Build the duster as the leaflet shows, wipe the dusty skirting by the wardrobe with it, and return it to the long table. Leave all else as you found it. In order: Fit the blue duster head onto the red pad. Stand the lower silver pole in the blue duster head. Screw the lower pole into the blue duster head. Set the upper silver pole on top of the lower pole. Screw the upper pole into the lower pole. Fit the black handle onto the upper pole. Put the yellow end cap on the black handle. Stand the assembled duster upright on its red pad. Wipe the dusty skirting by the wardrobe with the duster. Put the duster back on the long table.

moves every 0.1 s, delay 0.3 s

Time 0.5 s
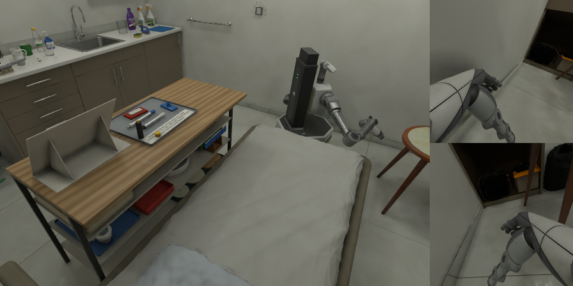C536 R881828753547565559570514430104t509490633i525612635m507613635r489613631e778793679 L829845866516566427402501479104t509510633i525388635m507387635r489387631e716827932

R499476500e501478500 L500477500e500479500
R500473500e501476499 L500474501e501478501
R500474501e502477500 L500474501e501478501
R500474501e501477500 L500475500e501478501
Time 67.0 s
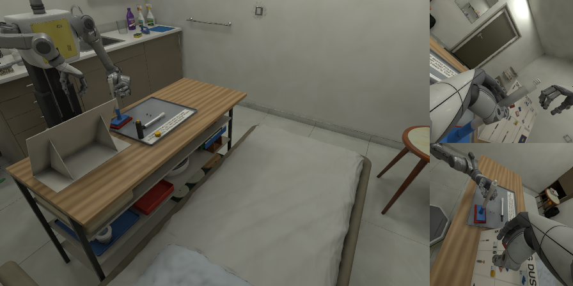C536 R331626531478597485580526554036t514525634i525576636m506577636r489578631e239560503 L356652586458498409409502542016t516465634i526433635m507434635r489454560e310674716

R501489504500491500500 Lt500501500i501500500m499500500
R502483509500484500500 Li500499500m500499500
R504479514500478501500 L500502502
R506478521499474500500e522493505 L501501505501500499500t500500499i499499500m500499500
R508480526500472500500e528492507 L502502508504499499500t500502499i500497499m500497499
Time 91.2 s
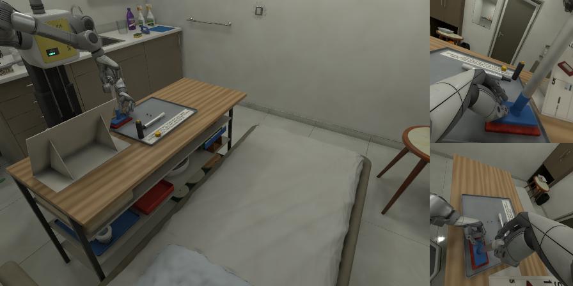C536 R355634585474596498596526508009t517538633i528570636m506556631r489561631e285543526 L359689595482557420403502523009t516463634i526437635m506438634r489457571e296677714

R500503499499561501500t505538479e522494524
R500503499499562501500t505538479 Lm499489506
R500502500499559501500t505539479i492464483
R499502501499547501500t505539479e517497521
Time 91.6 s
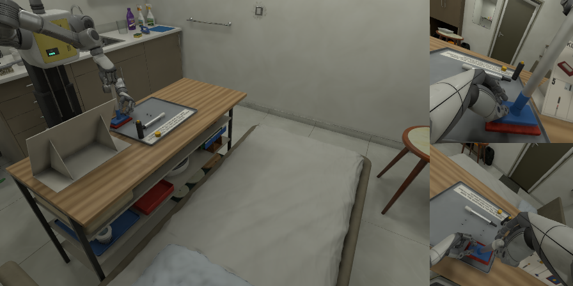C536 R355634584483597519568526431009t517538633i528570636m506556631r489561631e291541532 L359689595482557420403502523010t516463634i526437635m507437635r489457571e296677714

R500502501500533501500t503527488i494475490m500502501
R501502501500518501500t500506498i498494498m500500501 Lm498488506
Rt500499500i499500500m500499500
Ri499500500m500501500r500501500
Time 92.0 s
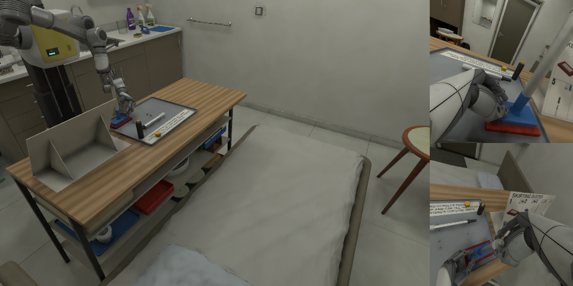C536 R355634584499597525509525404009t517538633i529571636m506557631r489561631e297539540 L359689595482556420403502523010t516463634i526437635m507437635r489457571e296677714

Rt500500499i500501500r500502500 Lm498488505
Rt500500499m500501500r500502500
Rt500497499i500503499m500504500r500504500 Lm497493503
Rt499492501i498505499m500512502r500510500
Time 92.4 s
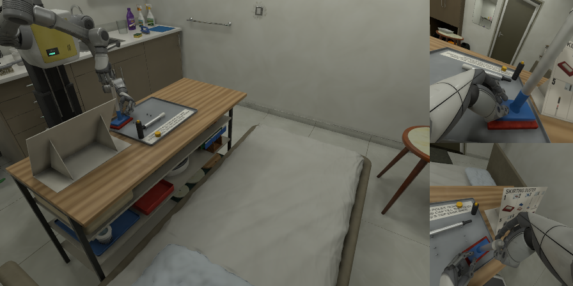C536 R355635584499597525504525403014t516536633i529573636m505558631r489562631e298539541 L359689595482556419403502523012t516463634i526437635m507433637r489457571e296677714

Rt498491501i498506499m501518503r500511500 Lm497495503
Rt499493502i496504500m501519504r500510500 L499511500m497496502
Ri498500500m501510502r500505500
Ri498497500m500500501 Lm497497502
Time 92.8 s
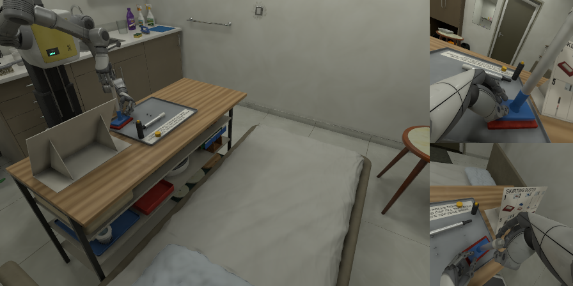C536 R355635584499597526503526403029t515529633i527578635m506570633r489571631e298540541 L359689595482556419403502523012t516463634i526437635m507433637r489457571e296677714

Ri500496500
Ri500497500 Lm498498502
hold
Lm498499501
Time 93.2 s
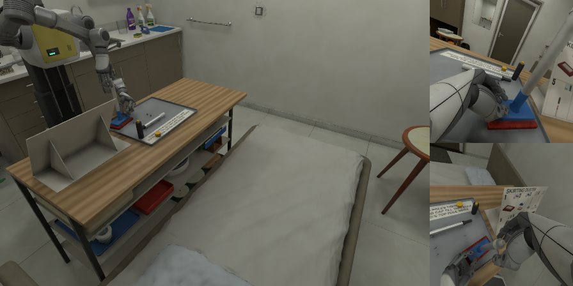C536 R355635584499597526503526403036t514526634i525577635m506577635r489576631e298540541 L359689595482556419403502523012t516463634i526437635m507433636r489457571e296677714

hold
R500500500500497500500 Lm498500501
R501500500500487500500
R502500499500475500500 Lm498501501
R503500499500462500500i499499500e489502486 Lm498502501
R504500499500452500500
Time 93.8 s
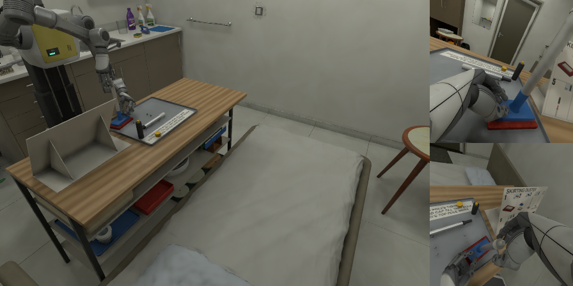C536 R355635584498597526507526404035t514526634i525576636m506576635r489576631e298540540 L359689595482556419403502523011t516463634i526437635m507433636r489457571e296677714

R504499500500448500500 Lm498503501
R504499500501449500500t500503500i500497500m500498500r500497500e483506480 Lm498503500
R503500500501452500500t501505500i501495500m500495500r500495500e484503483
R502499500501460499500t501505500i501495500r500495500 Lm498503500
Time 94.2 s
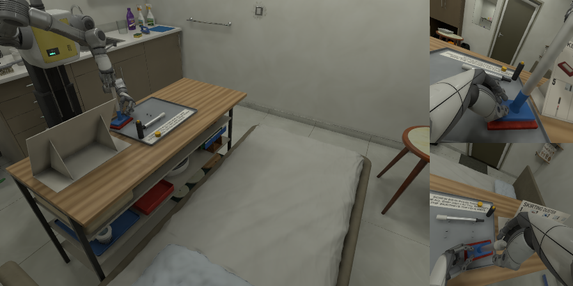C536 R356635584484597520559526423034t514526634i524575636m506576635r489576631e292541533 L359689595482556419403502523011t516463634i526437635m507434636r489457571e296677714

R501499501501475499500t501505500i500495500m500495500r500495500 Lm498504500
R501499500500489499500t501504500i500494500m500495500r500495500
R501500500500497500500t500499500i500494500m500495500r500495500 Lm498504499
Ri500494500m500495500r500494500 Lm498505499
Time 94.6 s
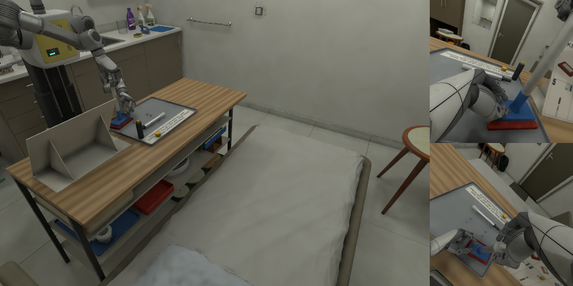C536 R357635583475597507593526473025t515530634i525570636m506572635r489571631e287543528 L359689595482556419403502523011t516463634i526437635m507434636r489457571e296677714

Ri500500499m500495500r500494500
R499500500500503500500m500495500
R499500500500510500500t502515496i499491497m500498498r500495500 Lm498505499
R499500500500520500500t503531489i497482494m500494496
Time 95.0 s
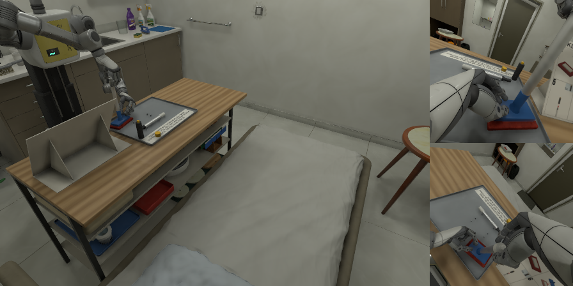C536 R357635583475597505594526478021t515528635i525565636m506566635r489564632e287543528 L359689594482556419403502523011t516463634i526437635m507435636r489457571e296677714

R499500499500532500500t503531489i497482494m500493496 Lm498506499
R499500499500540500500t504534487i497481493m500491496e512495514
R498500499500543500500t504538484i496478491m500489495
R498500499499543501500t505542480i496477489m499487494
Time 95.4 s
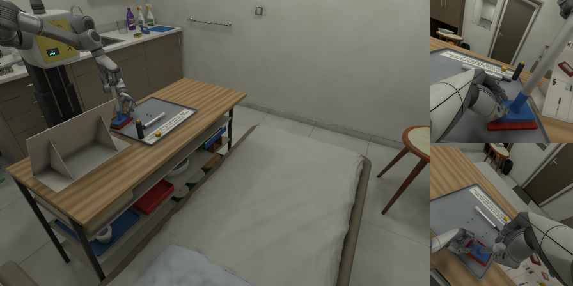C536 R357635583476597511588526459017t515531634i525564635m506565635r489559632e289543530 L359689594482556419403502523011t516463634i526437635m507435636r489457571e296677714

R498500499499543501500t506545477i495476488m499484493e516496519 Lm499507498
R497500498500542501500t506545477
R497498497500537501500t505544477i499480490m500482493r500499500 Lm499502500
R497499498500528501500t504541479i498492497m499480492
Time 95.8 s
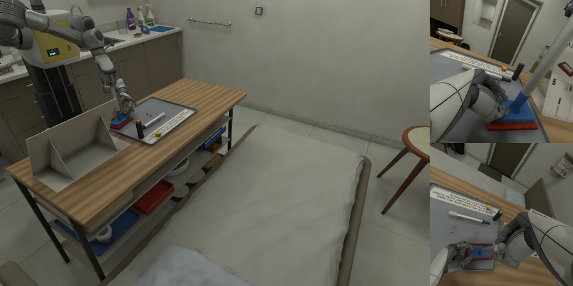C536 R357635584487597522549526417014t516533634i521559634m506566634r489559632e295541536 L359689594482556419403502523009t516463634i526437635m507438635r489457571e296677713

R498500498500515500500t504540479i498492496m499478491r499500500 Lm498500501
R498500499500505500500t502527489i498494497m499486495r500499500 Lm498498501
Rt500507498i500498498m499497499
R498501499t500500499i501500499m499501500r501500500 Lm499496502
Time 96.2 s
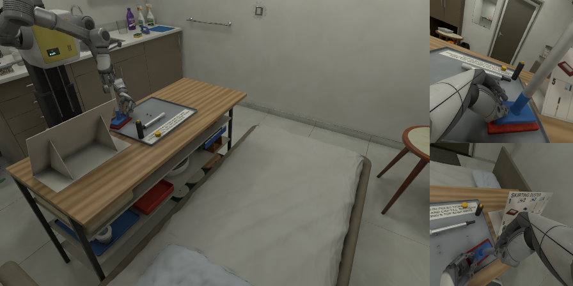C536 R357635583499597525505525403003t517538633i523547629m507568635r489559632e298540541 L359689594481556419403502523008t516463634i526437635m507441634r489457571e296677713

Rt500500499r500501500
Rt500500499i501501500m500502500r500502500 Lm499495503
Ri501502501 Lm499494504
Rt500498500i502505501m500504500r500505500 Lm499493504
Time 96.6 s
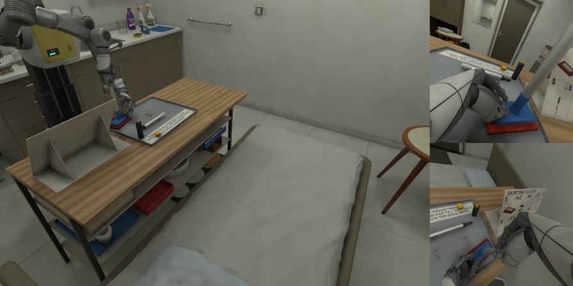C536 R357635583500597525503525403006t516535633i522546628m507568635r489559632e299541541 L359689594481556419403501523008t516463634i526437635m506440633r489457571e296677713

Rt499494501i504518504m500507500r500509499
Rt498490501i504527505m500508500r500509499 Lm499492504
Rt498491501i503530505m500505500r500511499 Lm499491505
Rt499495501i499514503m500501500r500508500
Rt500500501i498502501m500499500 Lm500490505
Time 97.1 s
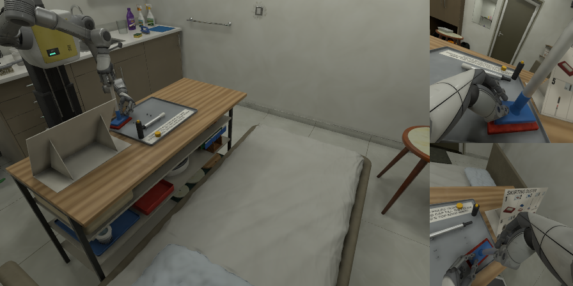C536 R357635583499597525503525403020t515530633i526558631m507575635r489567631e298541541 L359689594481556420403501523008t516463634i526437635m506440633r489457571e296677714

Rt500502500m500498500
Ri499497500 Lm500489505
hold
Lm499488506
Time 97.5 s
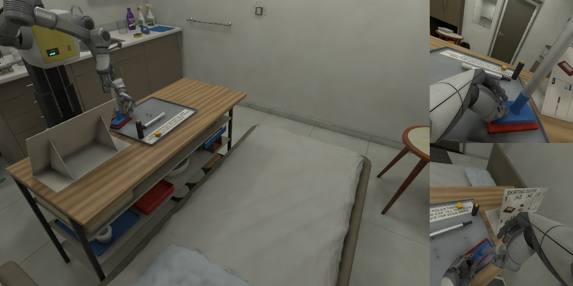C536 R357635583499597525503525403037t514524635i526577635m507577635r489576631e298541541 L359689595481556420403501523009t516463634i526437635m507439634r489457571e296677714

Lm499487506
R500499500 L500508501
R500497500 L501504502m498486506
R500493500 L503498502503500500500t500502500i500498500m498484506
R500483499 L509492500505501499500t499506500i500494500m498480505
R498473497500497500500 L516487498508502498500t499509500i500491500m498478502
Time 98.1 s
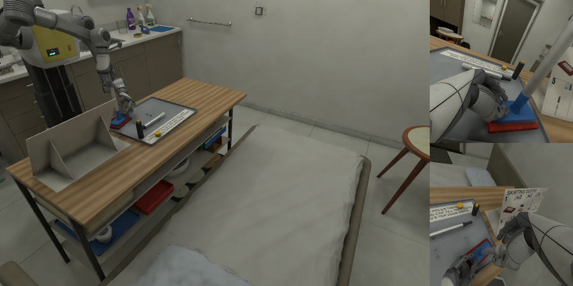C536 R357634583499597525504525403034t514525634i525575635m507576635r489576631e298540540 L359689595481557420403501523009t516463634i526437635m507438635r489457571e296677714

R494465492500493500500e482479493 L523486495513504496500t498510500i500489500m499484499
R490463485500488500500e475478487 L527487493516505494500t499508500i500491500m501500497
R486466477500484500500 L530489492518505493500t499505500m502507497
R484470471500482501500 L531491491518505493500m502509498
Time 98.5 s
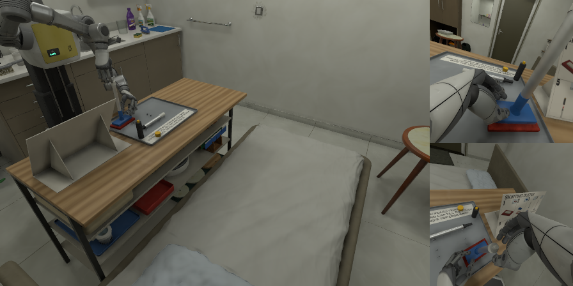C536 R357625581498597525508525404034t514525634i525575635m507576635r489576631e293534539 L365686594481567428404501526034t515471634i526428635m505414639r489457571e308675712

R484473468500480501500 L531491490518506493500
R484475467500480500500 L531491491518506493500e552474478
R483477466500480500500 L532491491519505493500
R483477466500480500500 L532492492519505493500
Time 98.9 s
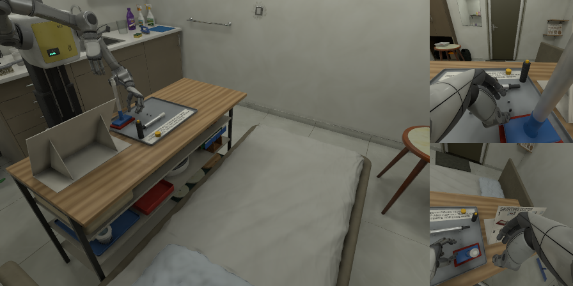C536 R351611570491597524532526409034t514525634i525575635m507576635r489576631e278528529 L379683591484584449406503534038t514476634i526422635m507422636r489457571e330668704

R483479465500480500500 L531493491518505493500
R483479465500480500500e460502483 L530496491518505493500
R483479465500480500500 L528501492517505493500
R484478466500480500500 L525505494516505494500
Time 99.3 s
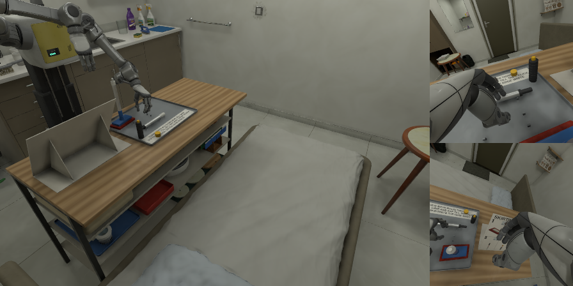C536 R344602555485597521557526422034t514525634i525575635m507576635r489576631e260528519 L393680588490596474409502542038t514476634i526422635m507422636r489457571e347656694

R484479467500481500500 L517507496513504495500
R484479469500481500500 L510507497508503497500
R486482474499484500500 L504505499504501498500
R490485481499488500500
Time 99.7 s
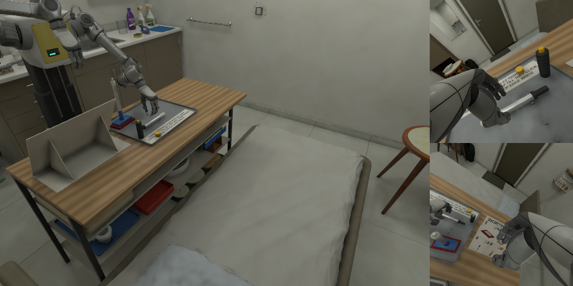C536 R337593540480597516577526442034t514525634i525575635m507576635r489576631e243530514 L404682586497600498413499548038t514476634i526422635m507422636r489457571e356647684

R494491490500493501500
R498496497500497501500
hold
hold
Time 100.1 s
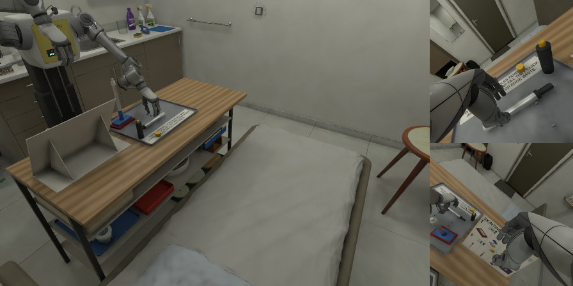C536 R332587531477597512586526457034t514525634i525575635m507576635r489576631e234532512 L405684585499600502413498549038t514476634i526422635m507422636r489457571e356646682

R499499501
hold
L499500502
R499499502 L499504501
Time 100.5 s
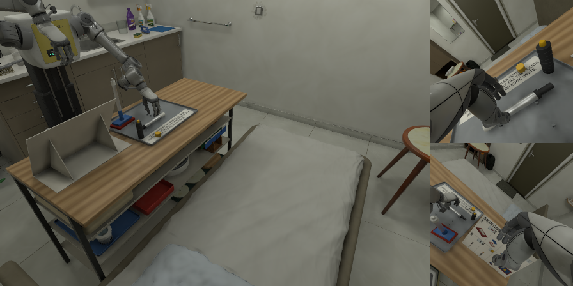C536 R332587530476596511587526457034t514525634i525575635m507576635r489576631e234532512 L405684586499600502413498549038t514476634i526422635m507422636r489457571e356646682

L499509501
L499517501499501499500
L499521501e496505501
L498521501e496504500
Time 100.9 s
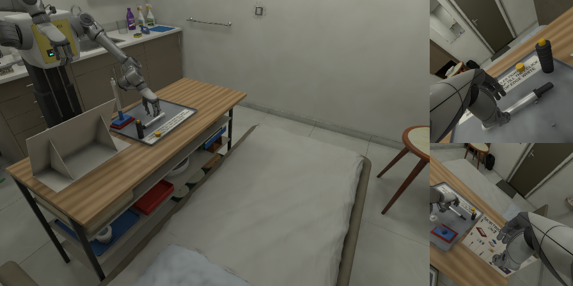C536 R332587530476596511587526457034t514525634i525575635m507576635r489576631e234532512 L405686585499600501413498549038t514476634i526422635m507422636r489457571e356647682

L499517501499500500500
L499511501
L499505501
hold
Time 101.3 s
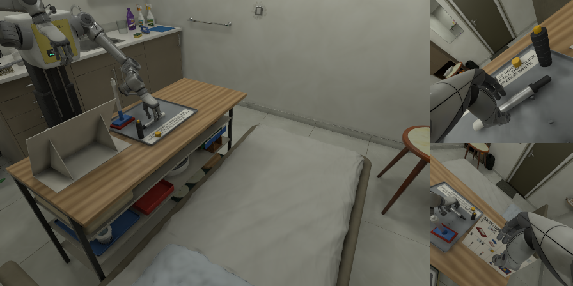C536 R332587530476597511587526457034t514525634i525575635m507576635r489576631e234532512 L404695585500600501413499550038t514476634i526422635m507422636r489457571e354649682

hold
Lt500499499m500502499
Lt501495500i500504500m500505500
Lt501492500i500507500m500508500
Lt502490500i500510500m500510500
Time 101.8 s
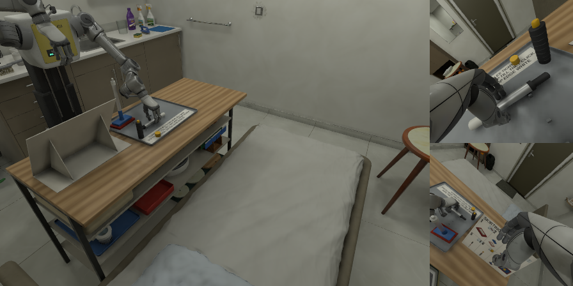C536 R332587530476596511587526457034t514525634i525575635m507576635r489576631e234532512 L404696585500600500413500550037t514476634i526422635m507423636r489457571e353649682

Lt501496500m500506500
Lt501497500i500505500m500505500
Lt500498499i499500500m500502499
Lt501484495i499505498m499507497r500500498
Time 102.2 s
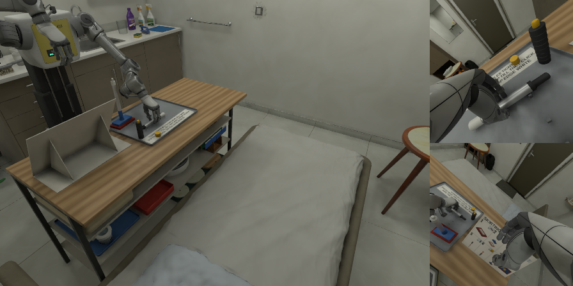C536 R332587530476596511587526457034t514525634i525575635m507576635r489576631e234532512 L404696585500600500413500550020t516467634i526432635m507432636r489457571e353649682

Lt503472490i498511496m499512494r500500497
Lt503468486i498515494m499516492r500500497
Lt503470487r500500497
Lt503469487i498516494m499517492r500500497
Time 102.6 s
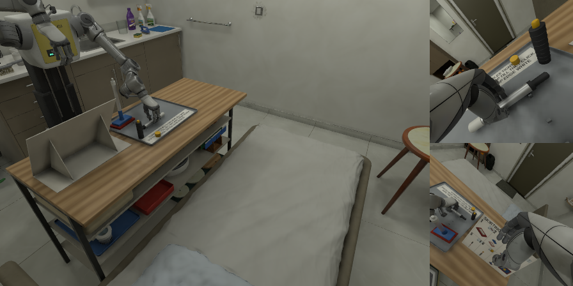C536 R332587530476596511587526457034t514525634i525575635m507576635r489576631e234532512 L404696585500600500413500550016t516465634i525433635m506433635r489456569e353649682

Lt503470487r500500497
Lt503470487r500499497
Lt503470487i497515495m500516493r500499497
Lt503471488m500515493r500499497
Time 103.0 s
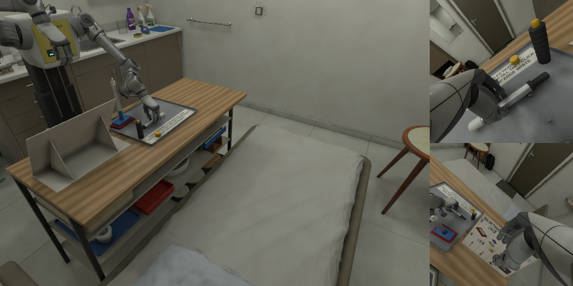C536 R332587530476596511587526457034t514525634i525575635m507576635r489576631e234532512 L404696585500600500413500550015t516465634i526433635m506434635r489456566e353649682

R499499502500498500500 L500495502t502471488i497514495r500499497
R500499502500495500500 L500490502499500500500t502472489i498514495
R500499502500490499500e501500500 L500478502496499500500t502473489r500499499
R499499503500485499500 L500465502493498502500t502474490i498513496m499514494r500499499
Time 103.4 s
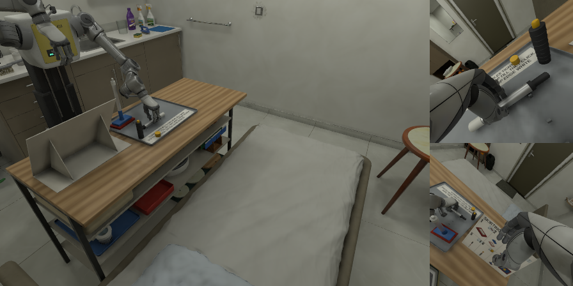C536 R332587530476596511587526458034t514525634i525575635m507576635r489576631e234532512 L404696585500600500413500550015t516465634i525433635m507434635r489455562e353649683

R499498503500482500500 L500454503489497503500t502474490
R499499503500481500500 L500447503485496504500t502474490
R499499503500480500500 L498444503482496505500t501475490e505497513
R499499503500480500500 L496445504482496505500t501476491i499512496m500513494e503498512
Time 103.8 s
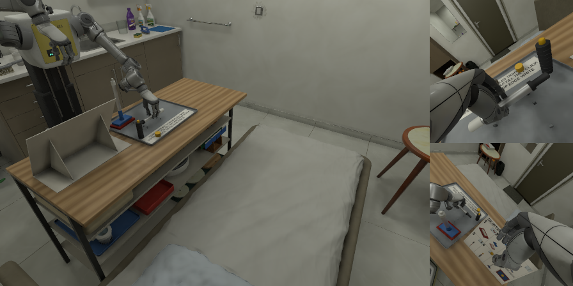C536 R332587530475597506594526476034t514525634i525575635m507576635r489576631e233532511 L404682585498600490412503548015t516465634i525433635m507433635r489454560e355648686

R499499502500480500500 L494446504481495505500t501476491e500501509
R499499502500481500500 L492447504481495505500t501476491
R499499502500480500500 L489449503481495506500t501477491i498511496
R499499502500480500500 L487451503482495506500t501477492m498512495
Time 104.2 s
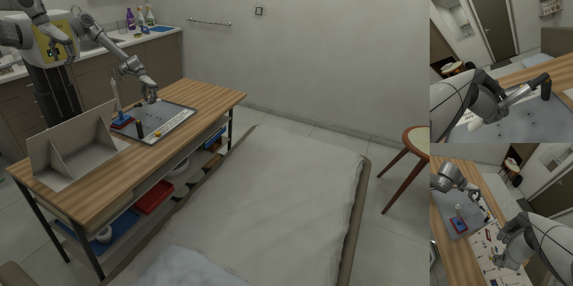C536 R332587531474597499596526504034t514525634i525575635m507576635r489576631e233534511 L403659585492593464409508540016t516465634i526433635m508434635r489454560e356648692

R499499503500480500500 L485453503482496505500t501477492
R499499503500481500500 L483455504481496505500t501476491m499513494
R498499503500482500500e507501500 L481458505481495505500t501475490e487511496
R498499502500484500500 L480460504481495505500t501474490i498511496e486512494
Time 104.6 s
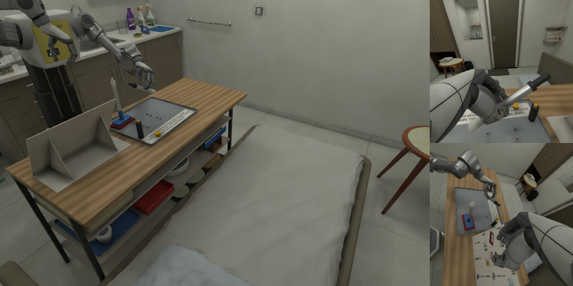C536 R332587531476597491591526532034t514525634i525575635m507576635r489576631e235536510 L398638585489579440406510531016t516465634i525434635m506434635r489454560e353651692

R499498502500488500500 L478463504481495505500t501474490i498512496
R499499501500493500500 L477465504481496505500t501473490
L476468504481496505500t501473490
L474471504481495505500t501474490e475515488
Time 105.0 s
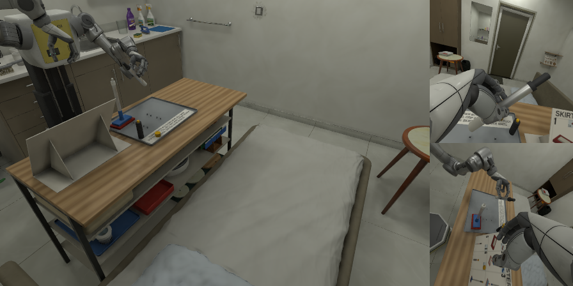C536 R331587531478597486581526552034t514525634i525575635m507576635r489576631e237536510 L390620586489559420403510521016t516465634i525434635m507434635r489454560e346657690

R499499502 L473475504481495505500t501474490e480512497
L472477503481496504500t501474490e485510504
L470481503481496505500t501474490e483511505
L468485503481496505500t501475490e478512504
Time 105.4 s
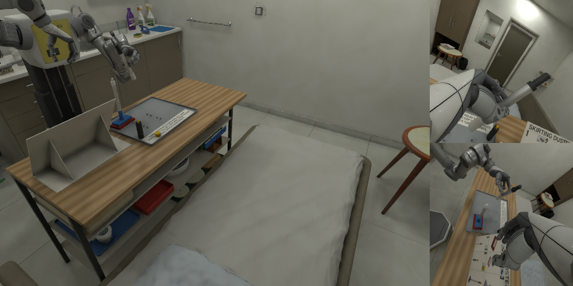C536 R331587530479597486580526554034t514525634i525575635m507576635r489576631e237537510 L379607587491534406401507512016t516465634i525434635m507434635r489454560e336663686

L467492501483496504500t501475490i499511496e475513505
L467500498487497503500t501475490e477512506
L473504496491499502500t500475490e483508506
L483505497495500501500t500475490e492504506
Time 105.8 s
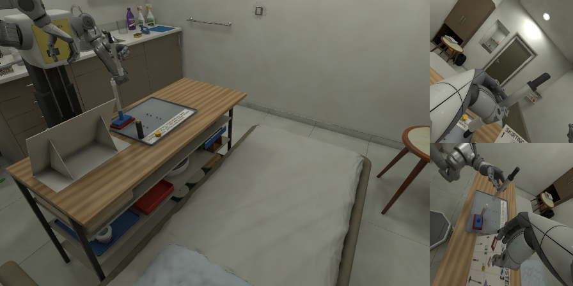C536 R332587531479597486580526554034t514525634i525575635m507576635r489576631e237536510 L367600587497509400400503504016t516465634i526434635m507434635r489454560e328668688

L492504499t501474490e498501505
Lt501474490e501500503
R500499502 Lt501474490
Lt501474490
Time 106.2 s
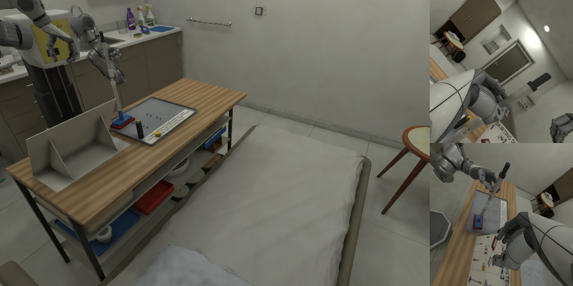C536 R331587531479597486580526554034t514525634i525575635m507576635r489576631e237537510 L358601586498500400400501502015t516465634i526434635m508434635r489454560e322671690

Lt501474490
Lt501474490
Lt501474490
Lt501474490
Lt501474490
Lt501474490
Lt501474490
R499498504 Lt501474490
Lt501474490
